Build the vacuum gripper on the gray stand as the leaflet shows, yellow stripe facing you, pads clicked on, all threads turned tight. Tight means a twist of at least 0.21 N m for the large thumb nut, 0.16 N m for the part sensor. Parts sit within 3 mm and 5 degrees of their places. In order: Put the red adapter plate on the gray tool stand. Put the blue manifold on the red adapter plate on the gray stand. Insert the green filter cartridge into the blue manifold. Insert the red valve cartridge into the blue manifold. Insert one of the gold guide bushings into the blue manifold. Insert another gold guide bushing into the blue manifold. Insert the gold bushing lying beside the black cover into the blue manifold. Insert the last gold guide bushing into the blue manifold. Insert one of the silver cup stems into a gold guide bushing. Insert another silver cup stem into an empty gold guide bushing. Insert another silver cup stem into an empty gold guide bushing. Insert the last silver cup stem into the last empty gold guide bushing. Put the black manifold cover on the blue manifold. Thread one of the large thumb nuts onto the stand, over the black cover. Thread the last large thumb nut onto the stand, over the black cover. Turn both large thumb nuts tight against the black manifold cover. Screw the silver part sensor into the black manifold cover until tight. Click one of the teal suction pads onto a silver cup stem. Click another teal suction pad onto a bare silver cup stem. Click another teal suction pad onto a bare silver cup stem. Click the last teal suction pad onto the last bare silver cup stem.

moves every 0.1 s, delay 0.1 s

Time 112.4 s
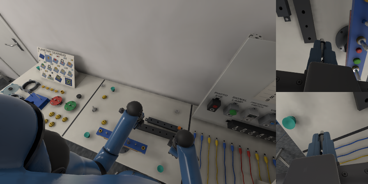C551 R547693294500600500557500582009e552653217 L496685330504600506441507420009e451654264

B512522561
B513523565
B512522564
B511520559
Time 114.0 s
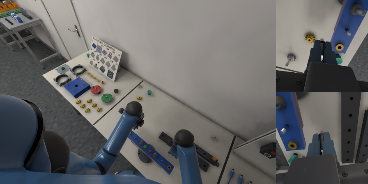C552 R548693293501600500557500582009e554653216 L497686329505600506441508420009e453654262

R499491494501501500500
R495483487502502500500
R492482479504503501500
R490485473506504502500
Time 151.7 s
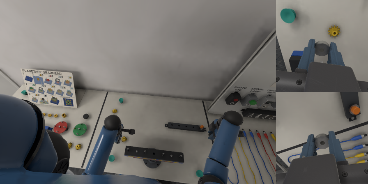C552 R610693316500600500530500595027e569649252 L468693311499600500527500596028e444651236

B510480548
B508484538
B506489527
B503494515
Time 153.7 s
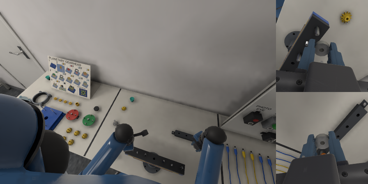C552 R575686296503600507444496583027e551653217 L491682297506600508484493599028e432650243

R456495474500468500500 L516511488494491503500
R456496474499468500500 L506509494495495505500
R457498474498469500500 L501506497
R460502475497471500500 L500504499
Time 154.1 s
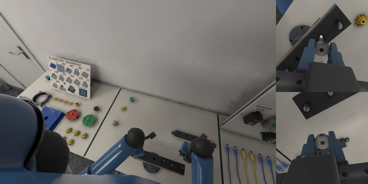C552 R556684284501600508411498546027e553651202 L497687293500600500473500596028e435652248

R471506481495478500500 L500502500
R482508489494487500500 L500501501
R492507495495494501500
R498504499
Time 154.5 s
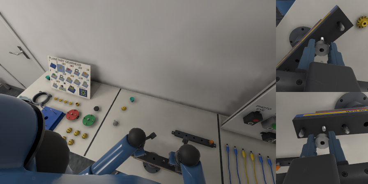C552 R545687277500600501402500519027e557650201 L497688293500600500473500596028e435651248

R500503500500500500500
hold
hold
hold
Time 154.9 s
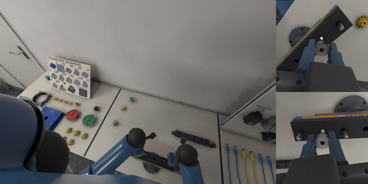C552 R545688276500600500402500519027e557650200 L497688293500600500473500596028e435651248

hold
hold
R500501501 L501501500
R499503501 L501503500
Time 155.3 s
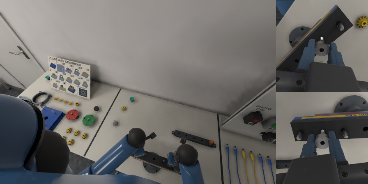C552 R545688276500600500402500519027e557650200 L497688293500600500473500596028e435651248

R499505501 L500505499499500500500
R500505500 L500506499
R500505499 L500505500
R500506500 L500505500
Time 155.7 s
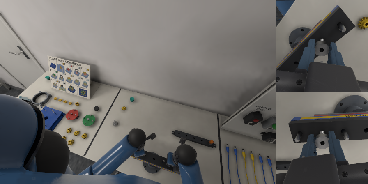C552 R544690277500600500402500519027e557650200 L497690293500600499473501596028e435651248

R500506500 L500505500
R500505500 L500505500
R500505500 L500505500
R500505500 L500505500
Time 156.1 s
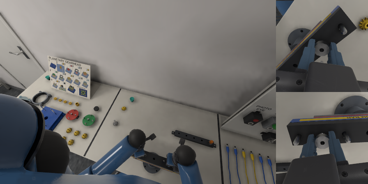C552 R544692277500600500402500519027e557650200 L497693293500600499473501596028e434651247

R500507500 L500505500
R500500500 L500499501
hold
L500496500
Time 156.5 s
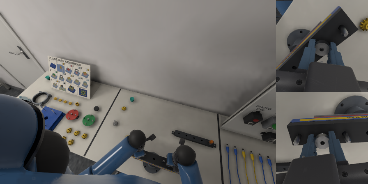C552 R544692277500600500402500519027e557650199 L497694292500600499473501596027e433651247

hold
hold
hold
R500495500 L500494500
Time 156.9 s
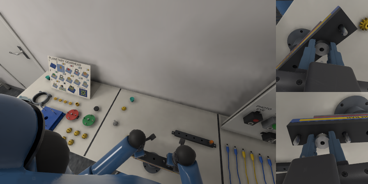C552 R544692277500600500402500519027e557650200 L497693293500600499473501596027e434651247

R500490500 L500489500
R500489500 L500487500
R500490500 L500488499
R500494499 L500493499
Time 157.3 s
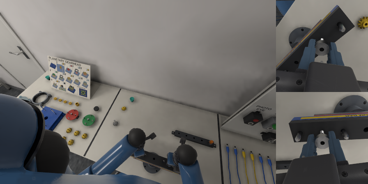C552 R544688277500600500402500519027e557650200 L497688293500600500473501596027e435651248

hold
hold
hold
R500501500 L500501501
R500503500501500499500 L500503501
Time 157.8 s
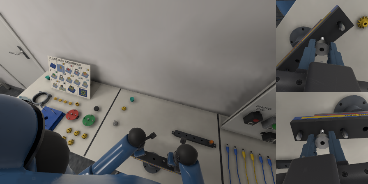C552 R544688276500600500402500519027e557650200 L497688293500600499473501596027e435652248

R500505501 L500504500
R500505500 L500505500
R500505500 L500505500
R500505500 L500505500
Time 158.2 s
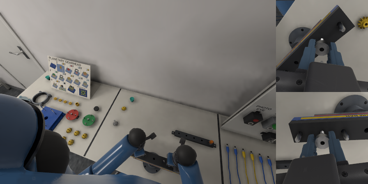C552 R544690277501600501402501519027e557650200 L497690293500600499473501596027e435651248

R500505500 L500505500
R500505500 L500505500
R500505500 L500505500
R500505500 L500505500
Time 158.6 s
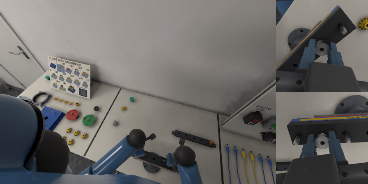C552 R544692277501600501402501519027e558650199 L497693293500600499473501596027e434651247

R500507500 L500506500
R500500500 L500499500
hold
hold
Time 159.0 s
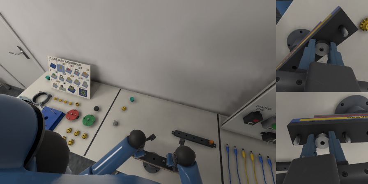C552 R544692277501600501402501519027e557650199 L497694292500600499473501596027e433651247

hold
hold
hold
R500495500 L500495500
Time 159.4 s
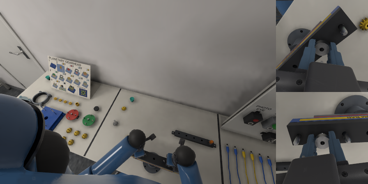C552 R544692277501600501402501519027e558650199 L497693293500600499473501596027e434651247

R500490500 L500489500
R500489500 L501487500
R500490499 L500489500
L500494500
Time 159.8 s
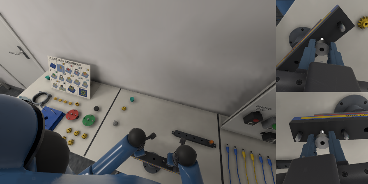C552 R544688276501600501402501519027e557650200 L497688293500600499473501596027e435652248

R500498500 L500498500
hold
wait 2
R501502500 L500502499
R501504500500500501500 L500504499501500501500
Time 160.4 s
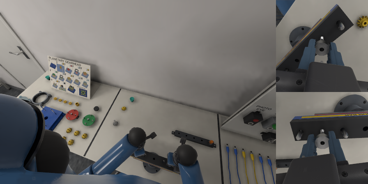C552 R544688277501600501402501519027e557650200 L497688293500600499473501596027e435652248

R500505499 L500505500
R500505499 L500505500500500500500
R500505500 L499505500
R500505500 L499506500
